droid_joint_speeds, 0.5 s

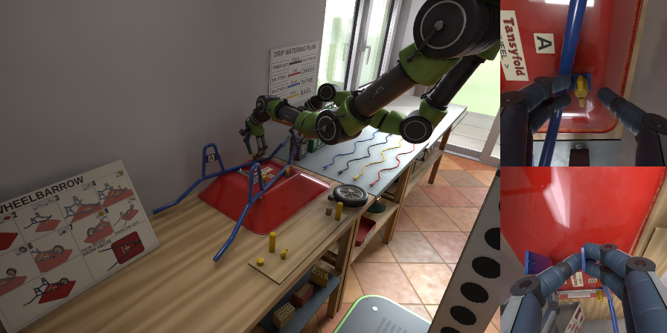R joints -6 12 94 14 -64 -167, 606 -88 174, 0 38 -93, -100 0 0, 0, tips 0 -7 144, 12 7 145, -12 6 145. L joints -16 36 55 -8 -51 -167, 723 51 136, 0 0 -100, 99 -10 0, 28, tips 0 24 145, 12 -22 147, -12 -21 146. Torso joints 717. Base. Camera -59 967 730, 58 -66 -48, -75 -66 1

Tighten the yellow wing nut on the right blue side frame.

[0.00, 0.00, 0.00, 0.00, 0.00, 0.00, 1.00, 0.000, 0.000, 0.000, 0.000, 0.000, 0.000, 0.000, 0.000, 0.000, 0.00, 0.00, 0.17, 0.01, -0.17, -0.01, 0.79, 0.000, 0.000, 0.000, 0.000, 0.000, 0.000, 0.000, 0.000, 0.000, 0.000, 0.000, 0.000, 0.000]
